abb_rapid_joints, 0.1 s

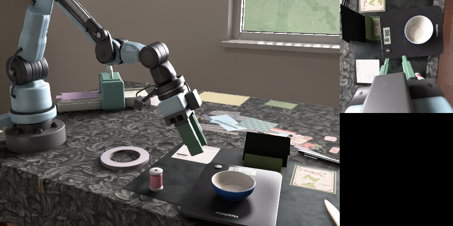R joints -10 25 130 7 65 -16, 477 108 83, 40 18 -90, 42 -91 0, 33. Camera 882 -473 387, -61 73 -31, 77 64 -1
MoveAbsJ [-9.9,25.2,130.2,7.1,64.9,-16.4], vmax, fine, tool0;
g_MoveTo 33.5;

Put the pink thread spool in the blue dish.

MoveAbsJ [-6.8,19.2,132.4,4.8,64.8,-11.5], vmax, fine, tool0;
g_MoveTo 52.1;
